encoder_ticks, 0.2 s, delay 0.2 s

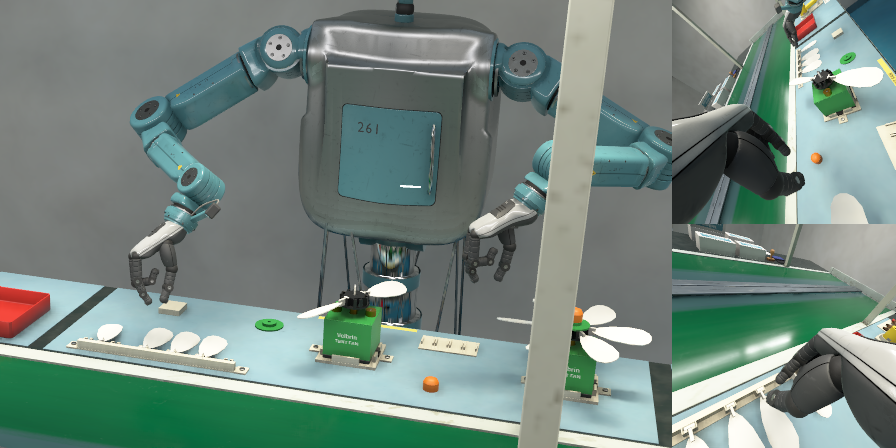R joints 25 58 -47 114 12 -75 118, 467 -350 103, 29 21 -93, 54 -84 -2, 4, tips 15 33 124, 16 61 125, 7 43 74. L joints 35 63 -38 119 80 -62 -21, 407 232 203, 1 0 -100, -47 88 0, 16, tips 15 -25 124, 16 -68 125, 7 -44 74. Torso joints 350. Base. Camera 2046 339 810, -93 -21 -31, -24 97 5
2331,2713,1508,3340,2183,1200,3387,4,15,33,124,16,61,125,7,43,74,2445,2764,1620,3406,2954,1345,1804,16,15,-25,124,16,-68,125,7,-44,74,350,0,0,2048

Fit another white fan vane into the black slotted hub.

2319,2680,1564,3181,2181,1195,3527,4,15,33,124,15,61,125,7,43,74,2446,2765,1621,3407,2954,1344,1805,15,15,-25,124,15,-68,125,7,-44,74,349,0,0,2048
